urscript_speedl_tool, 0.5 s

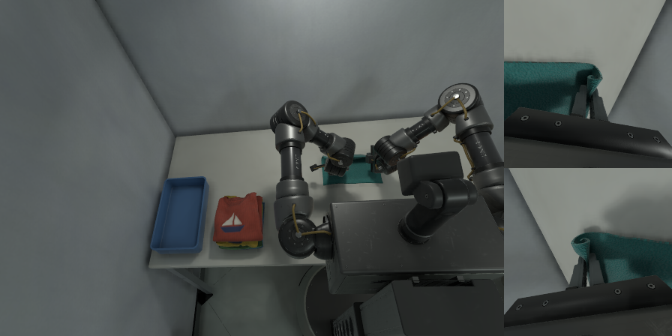R 375 1047 713, -5 74 67, -3 67 -74, 7. L 213 1047 717, 10 74 66, 3 -67 74, 8. Base. Camera 1074, -12 83 55, 99 14 0

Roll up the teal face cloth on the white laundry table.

speedl(in_tool([-0.001, 0.004, -0.004, 0.22, -0.01, -0.02]), a=5) # right
rq_move(242) # right
speedl(in_tool([-0.001, -0.002, -0.003, -0.22, -0.03, 0.02]), a=5) # left
rq_move(239) # left
set_base([0.000, 0.000, 0.000])
